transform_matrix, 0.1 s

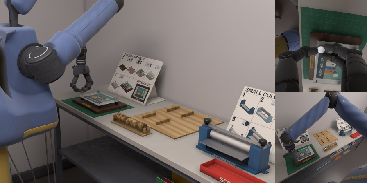R 605 298 77, 0 0 -100, 100 -1 0, 12, tips 0 -20 159, 15 16 160, -15 13 160. Camera -678 -1639 766, 64 71 -29, 74 -67 1
matrix: 0.006 1.000 -0.002 0.605 1.000 -0.006 -0.003 0.298 -0.003 -0.002 -1.000 0.077; gripper: 0.012; thumb: 0.000 -0.020 0.159; index: 0.015 0.016 0.160; middle: -0.015 0.013 0.160

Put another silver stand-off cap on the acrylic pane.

matrix: 0.006 1.000 -0.002 0.605 1.000 -0.006 -0.004 0.299 -0.004 -0.002 -1.000 0.074; gripper: 0.000; thumb: 0.000 -0.016 0.157; index: 0.015 0.011 0.158; middle: -0.015 0.011 0.159
